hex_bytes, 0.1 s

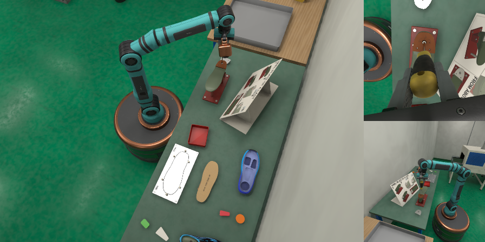R 127 1265 1077, 0 100 -1, 100 0 -8, 31. Base. Camera 1588, -8 90 43, 100 9 0

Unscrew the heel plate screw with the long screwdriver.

8028077FF7EC7FD574CDC800800800
